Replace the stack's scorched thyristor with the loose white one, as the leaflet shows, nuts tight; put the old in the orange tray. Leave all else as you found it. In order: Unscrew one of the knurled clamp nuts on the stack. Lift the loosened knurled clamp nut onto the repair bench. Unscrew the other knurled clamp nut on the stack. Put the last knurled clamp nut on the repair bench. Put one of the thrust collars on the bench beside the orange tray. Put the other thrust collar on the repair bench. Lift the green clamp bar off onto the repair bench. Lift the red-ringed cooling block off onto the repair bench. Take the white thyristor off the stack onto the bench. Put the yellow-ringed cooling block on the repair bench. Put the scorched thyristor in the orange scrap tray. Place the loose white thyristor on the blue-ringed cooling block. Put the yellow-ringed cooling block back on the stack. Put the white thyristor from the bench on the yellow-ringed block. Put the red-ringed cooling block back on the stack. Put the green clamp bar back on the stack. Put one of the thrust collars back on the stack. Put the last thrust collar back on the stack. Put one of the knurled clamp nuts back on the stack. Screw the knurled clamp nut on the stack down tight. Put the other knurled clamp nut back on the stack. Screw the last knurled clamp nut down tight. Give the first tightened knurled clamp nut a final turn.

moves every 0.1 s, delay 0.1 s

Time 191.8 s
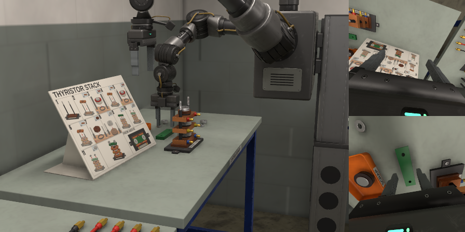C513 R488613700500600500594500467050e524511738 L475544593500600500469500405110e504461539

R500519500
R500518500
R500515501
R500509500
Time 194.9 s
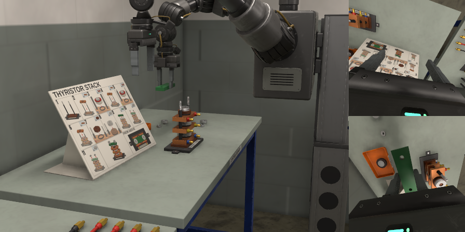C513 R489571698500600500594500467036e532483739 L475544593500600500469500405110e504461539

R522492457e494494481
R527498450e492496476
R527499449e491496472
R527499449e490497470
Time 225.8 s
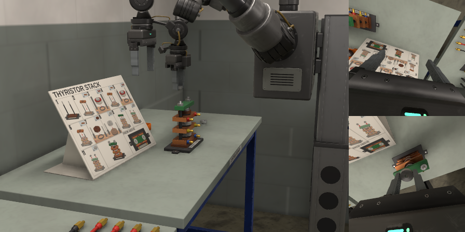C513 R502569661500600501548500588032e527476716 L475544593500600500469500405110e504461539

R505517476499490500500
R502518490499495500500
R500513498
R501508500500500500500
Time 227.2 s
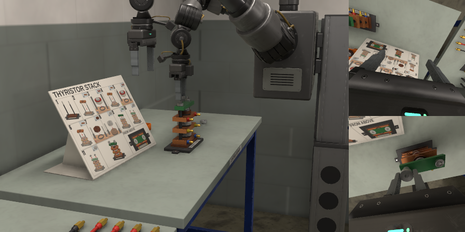C513 R504576653500600500536500593032e523481706 L475544593500600500469500405110e504461539

R501502500
R501504499
R501506499
R500505500
hold
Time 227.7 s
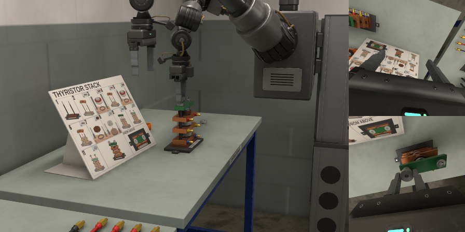C513 R504577652500600500536500593032e523482706 L475544592500600500469500405110e504461539

R500501501
hold
hold
R500501501500520500500
R500501501500540500500
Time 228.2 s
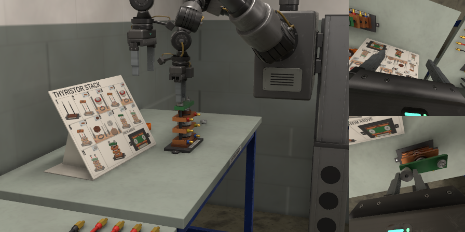C513 R504578652500600500536500593032e523482706 L475544592500600500469500405110e504461539

R500501501500552500500
R500501501500553500500
R500501501500554500500
R500501501500553500500e499503500
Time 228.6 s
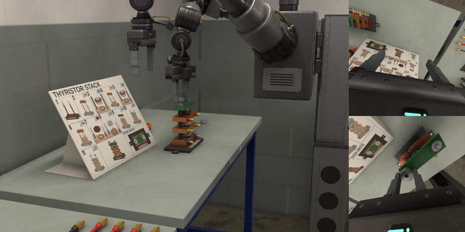C513 R504578652500600500582500557032e521486707 L475544592500600500469500405110e504461539

R500501501500554500500e501497498
R500501501500553500500
R500501501500553500500e498505501
R500501501500553500500e500500499
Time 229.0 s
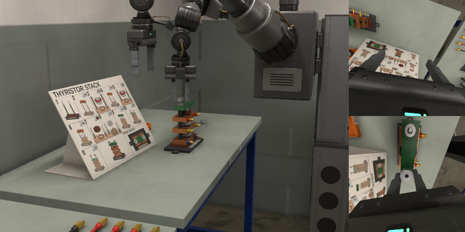C513 R504578652500600500599500488032e521487707 L475544592500600500469500405110e504461539

R500501501500553500500
R500501501500553500500e498506501
R500501501500553500500
R500501501500550500510e500499499
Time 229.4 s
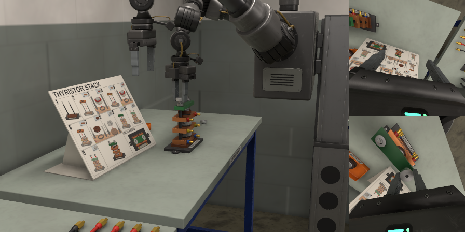C513 R503578652500600500567500426032e521488708 L475544592500600500469500405110e504461539

R500501501500533500509e502494498
R500501501500515500500
hold
R500500500
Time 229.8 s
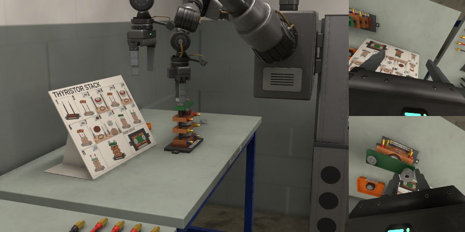C513 R503578653500600500526500403041e521488707 L475544593500600500469500405110e504461539

R501499500500500500500
R502498500500497500500
R501498500500478500500
R501499501500456500500e504489497
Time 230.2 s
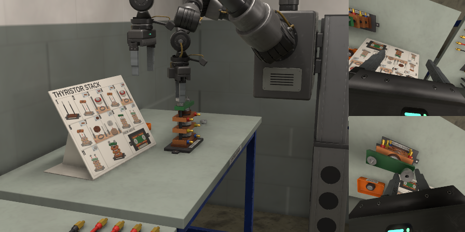C513 R504578653500600500527500404041e521487708 L475544593500600500469500405110e504461539

R500500501500443500500
R501500500500441500500
R500500499500440500500e504489494
R500500500500441500500
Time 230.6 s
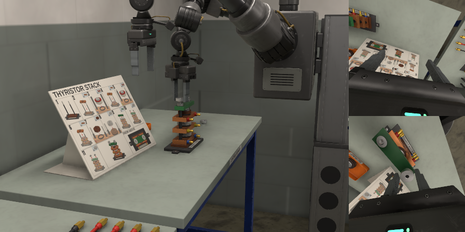C513 R504578653500600500581500441041e522484706 L475544593500600500469500405110e504461539

R500499501500441500500
R500500500500441500500e505488494
R500500500500440500500
R500500500500440500500
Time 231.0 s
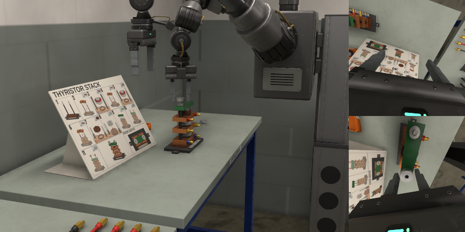C513 R504578653500600500598500517041e524479704 L475544593500600500469500405110e504461539

R501499500500441500500e506488493
R500500500500441500500
R500500500500440500500
R500500500500440500500e506488492
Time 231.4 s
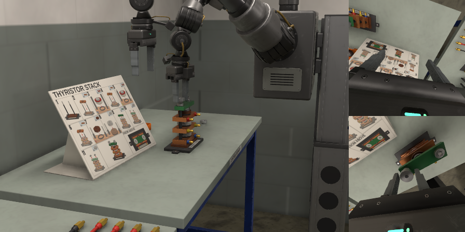C513 R504578653500600500555500584041e526474701 L475544593500600500469500405110e504461539

R500499500500440500500
R501499500500441500500
R501500500500440500500e502497499
R500500500499441500500
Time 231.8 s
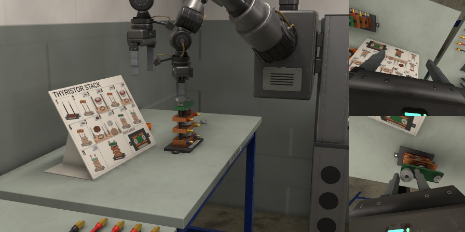C513 R504578653500600500477500597041e528470698 L475544593500600500469500405110e504460539

R499500501499441500500e500501502
R499500501500440500500
R500500500500440500500e500501500
R501499500500440500500e500500500
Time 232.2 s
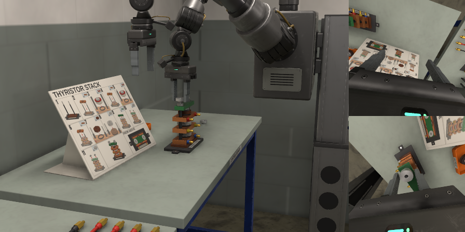C513 R504578653500600500414500551041e529470697 L475544593500600500469500405110e504461539

R501500500500440500500
R500500501500440500500e499501500
R500500500500440500500
R500500500500441500500e498504504
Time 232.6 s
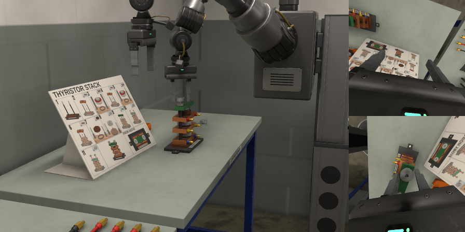C513 R504578653500600500404500472041e529469697 L475544593500600500469500405110e504461539

R500500500500440500500
R500500499500440500500
R500499500500441500500
R501500500500445500500
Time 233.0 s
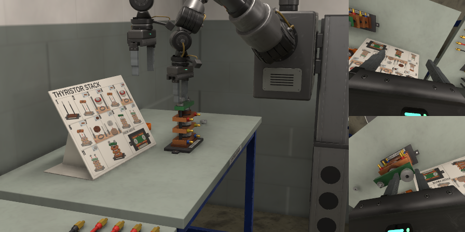C513 R504578653500600500454500411041e529469697 L475544593500600500469500405110e504461539

R501500501500463500500
R500500501500484500500
hold
hold
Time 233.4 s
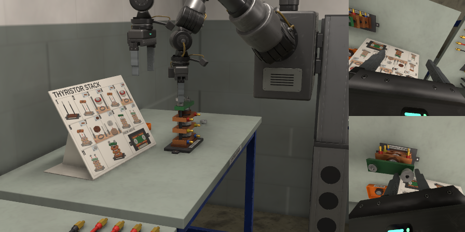C513 R504578653500600500506500400041e531467695 L475544592500600500469500405110e504461539

hold
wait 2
R501500499
hold
hold
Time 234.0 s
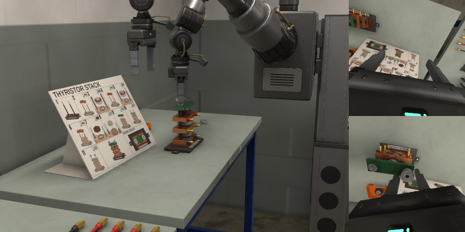C513 R504578653500600500505500400041e531467694 L475544593500600500469500405110e504461539

hold
R500499500500500500486
hold
hold
hold
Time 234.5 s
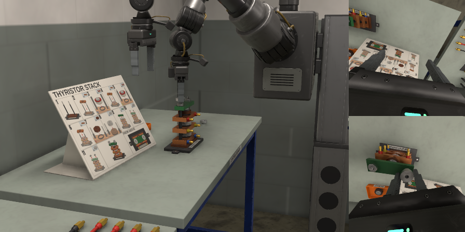C513 R504578652500600500505500400033e531467694 L475544593500600500469500405110e504461539

R500500500500512500500
R500500500500534500493
R500500500500551500504
R500500500500559500500e494509509
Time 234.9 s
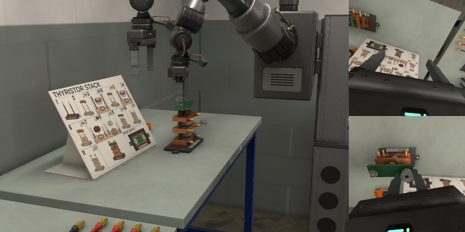C513 R504578652500600500477500403033e530468695 L475544593500600500469500405110e504461539

R500500500500559500500
R500500500500560500500
R500500501500560500500
R500500501500560500500
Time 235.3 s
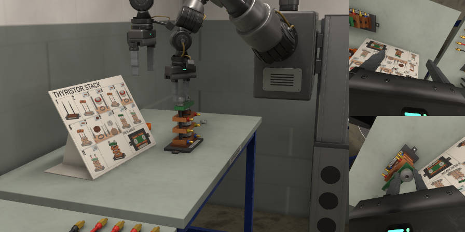C513 R504578652500600500414500449033e528472699 L475544592500600500469500405110e504461539

R500500501500560500500e495509507
R500500501500560500500
R500500501500560500500
R500500501500559500500
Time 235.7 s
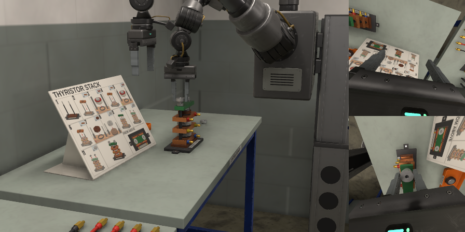C513 R504578652500600500404500527033e525476702 L475544592500600500469500405110e504461539

R501500501500559500500
R501500501500559500500
R501500500500561500500e496510505
R501500500500559500500
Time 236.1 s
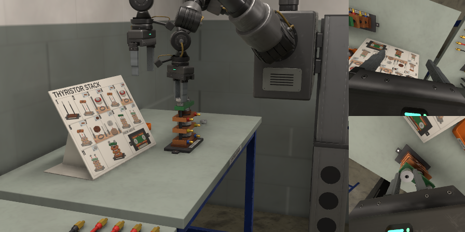C513 R504578652500600500453500588033e523481705 L475544592500600500469500405110e504461539

R501500500500559500500
R501500500500559500500
R501500500500560500500
R501500500500560500500e497508503
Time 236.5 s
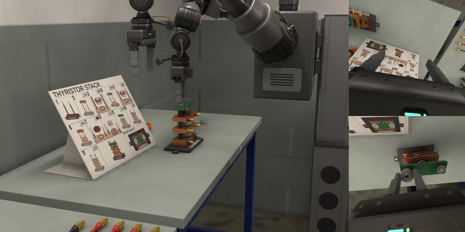C513 R504578652500600500532500595033e521485707 L475544593500600500469500405110e504461539

R501500500500559500500e500499499
R501500500500560500500
R501500500500560500500e499503501
R501500500500560500500e501498499
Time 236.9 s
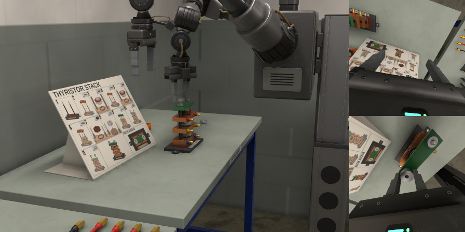C513 R504578653500600500591500542033e521487708 L475544593500600500469500405110e504461539

R501500500500560500500
R500500500500559500500e500500499
R500500500500559500500e500499499
R500500500500560500500
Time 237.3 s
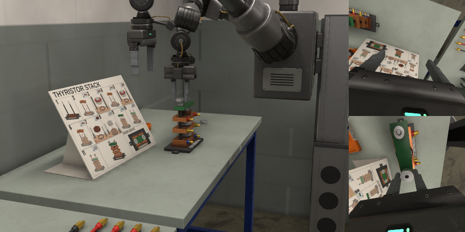C513 R504578653500600500593500464033e521488708 L475544593500600500469500405110e504461539

R500500500500561500500e498506502
R500500500500560500500e499503501
R500500500500548500510e502495499
R500500500500526500508
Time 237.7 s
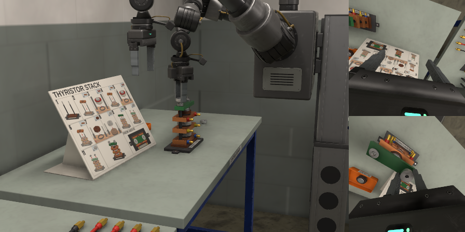C513 R504578652500600500539500408033e520488708 L475544593500600500469500405110e504461539

hold
R500500500500501500500
R500500500500488500500
R500500500500466500500
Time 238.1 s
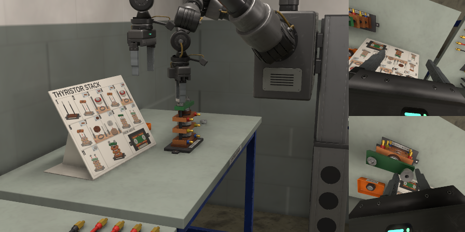C513 R504578652500600500526500403042e521487707 L475544593500600500469500405110e504461539

R501499500500448500500e504488496
R501500500500441500500
R500500500500440500500
R500500500500440500500e504489495
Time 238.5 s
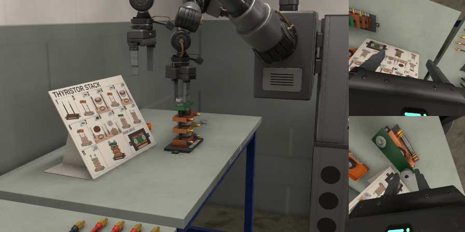C513 R504578652500600500581500441041e522484706 L475544593500600500469500405110e504461539

R500499500500441500500
R500499501500441500500
R500500500500441500500e506487494
R500500500500441500500
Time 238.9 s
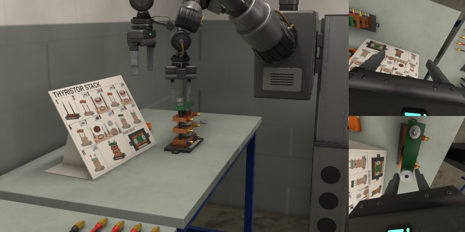C513 R504578653500600500598500518041e523480704 L475544593500600500469500405110e504461539

R500500500500440500500
R500499500500440500500e506488494
R500500501500440500500
R501500501500440500500
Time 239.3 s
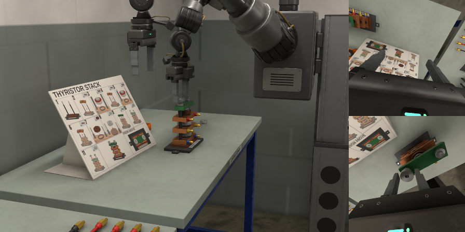C513 R504578652500600500555500584041e526475701 L475544593500600500469500405110e504461539

R501500500500441500500e506488491
R500499500500441500500
R500499500500441500500e503494495
R500500500500441500500
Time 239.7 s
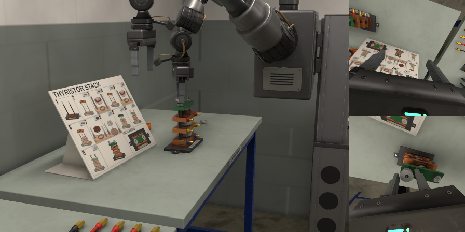C513 R504578652500600500477500597041e528471698 L475544593500600500469500405110e504460539

R500500500500440500500e501500500
R500500501500440500500e500501501
R500500500500440499500
R500500500500440500500e499500501
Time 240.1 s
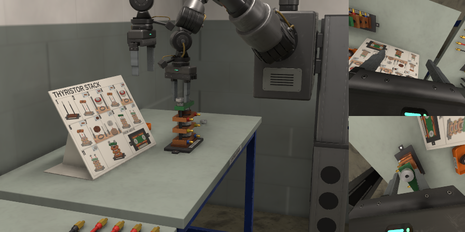C513 R504578652500600500414500551041e529470697 L475544593500600500469500405110e504461539

R500500500500440500500
R500500500499440500500e498503504
R500499501500441500500
R500500500500441500500e499502502
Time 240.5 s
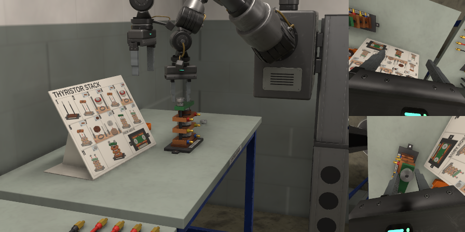C513 R504578652500600500404500472041e529470697 L475544592500600500469500405110e504460539

R500500500500440500500
R500500499500440500500
R500499500500440500500
R501500500500441500500
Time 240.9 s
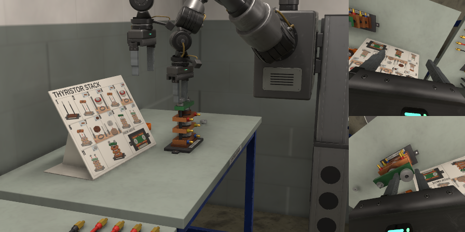C513 R504578652500600500454500411041e529469697 L475544593500600500469500405110e504461539

R501500500500453500500
R500500501500475500500
hold
hold
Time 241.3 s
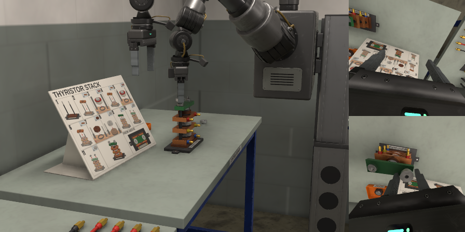C513 R504578652500600500505500400041e531467694 L475544592500600500469500405110e504461539

R500500500500500500500
hold
hold
R501500500500500500486
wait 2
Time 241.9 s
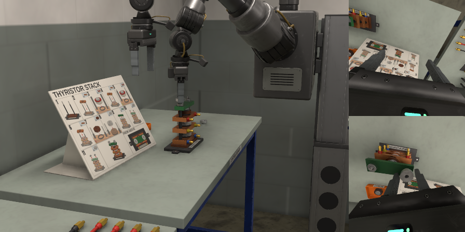C513 R504578652500600500506500400037e531467694 L475544593500600500469500405110e504461539

R500499500
R500499500500504500500
R500499500500523500494
R500499500500544500500
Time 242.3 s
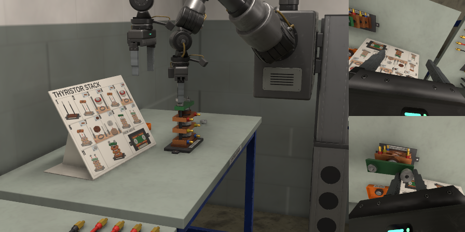C513 R504578652500600500502500400033e531467694 L475544593500600500469500405110e504461539

R500499500500557500500
R500499500500559500500
R500499500500559500500
R500499500500559500500
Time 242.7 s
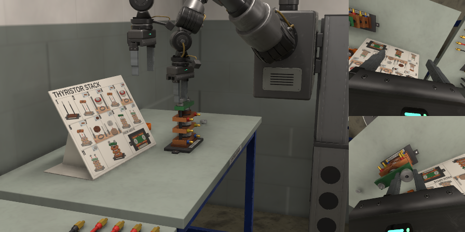C513 R504578652500600500433500426032e528470697 L475544593500600500469500405110e504461539

R500499500500559500500
R500499500500560500500e495509508
R500499500500560500500
R500499500500560500500
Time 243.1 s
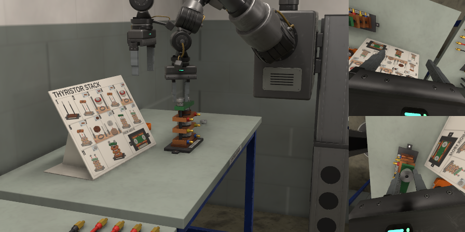C513 R504578652500600500400500497032e526475701 L475544593500600500469500405110e504460539

R501499500500559500500
R501499500500559500500
R501499500500559500500e496510507
R501499500500560500500
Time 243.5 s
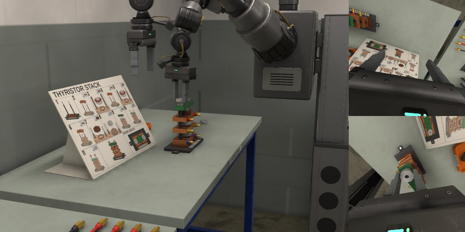C513 R504578652500600500429500570032e524479704 L475544593500600500469500405110e504460539

R501499500500560500500
R501499500500560500500e496510506
R501499500500560500500
R501499500500559500500
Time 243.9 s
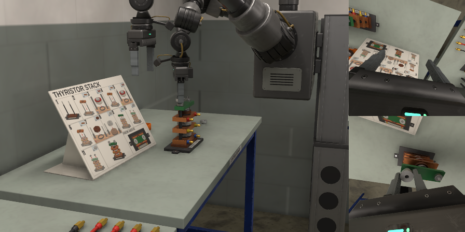C513 R504578652500600500502500600032e522484706 L475544593500600500469500405110e504461539

R501499500500560500500
R501499500500560500500e499503502
R501499500500560500500e501497500
R501499500500559500500
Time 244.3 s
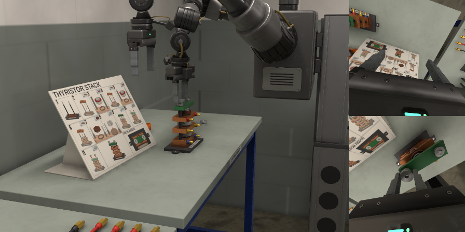C513 R504578652500600500574500567032e521488708 L475544593500600500469500405110e504460539

R501499500500559500500e500501500
R501499500500560500500e501498499
R500499500500560500500
R500499500500559500500e501498499
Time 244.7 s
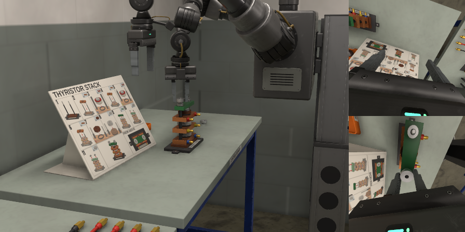C513 R504578653500600500600500493032e521487708 L475544593500600500469500405110e504461539

R500499500500559500500e501498499
R500499500500560500500
R500499500500560500500
R500499500500556500510e500499499
